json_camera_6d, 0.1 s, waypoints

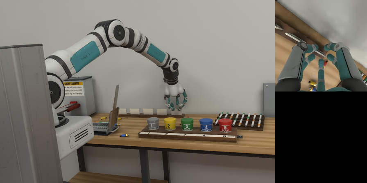R 209 77 1472, 21 83 51, 80 15 -58, 38, tips 0 -27 146, 25 -8 146, 16 22 146, -16 22 146, -25 -8 146. Base. Camera 427, -9 -98 -18
{"arm": {"position": [0.209, 0.077, 1.472], "rotation": [0.557, -0.534, 0.636, 0.804, 0.153, -0.575], "gripper": 0.038, "thumb": [0.000, -0.027, 0.146], "index": [0.025, -0.008, 0.146], "middle": [0.016, 0.022, 0.146], "ring": [-0.016, 0.022, 0.146], "little": [-0.025, -0.008, 0.146]}, "base": [0.000, 0.000, 0.000]}

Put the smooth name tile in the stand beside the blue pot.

{"arm": {"position": [0.212, 0.096, 1.477], "rotation": [0.551, -0.537, 0.638, 0.808, 0.152, -0.570], "gripper": 0.037, "thumb": [0.000, -0.027, 0.147], "index": [0.024, -0.008, 0.146], "middle": [0.015, 0.021, 0.146], "ring": [-0.016, 0.022, 0.146], "little": [-0.025, -0.009, 0.146]}, "base": [0.000, 0.000, 0.000]}
